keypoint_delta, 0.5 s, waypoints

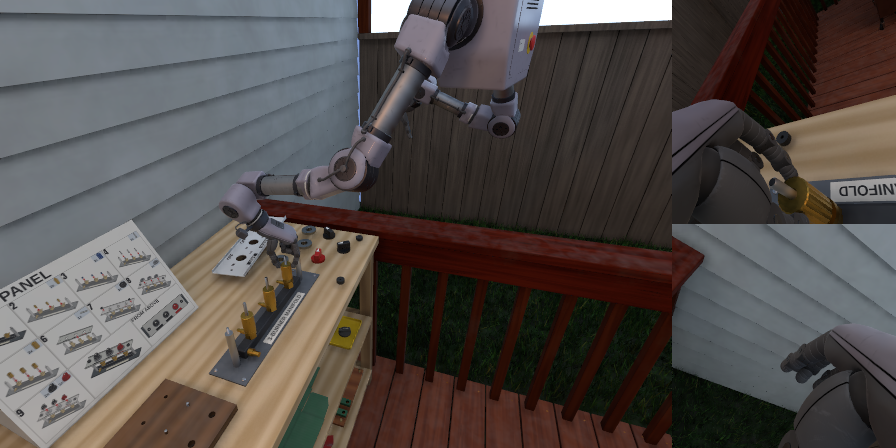R 238 400 1462, 0 100 0, -81 0 59, 96, tips 15 -12 123, 26 105 124, 5 106 125, -16 106 122, -40 102 103. L -166 576 808, 0 100 0, -99 0 -15, 15, tips 15 -25 124, 22 -65 126, 5 -45 63, -12 -43 56, -28 -40 51. Base. Camera 686, -2 49 87, 100 4 0

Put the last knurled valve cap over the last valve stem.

R500500500t500500500 L499501500496501489503501511t500504500i500494500m500500502r500500501l500500501 B500500500
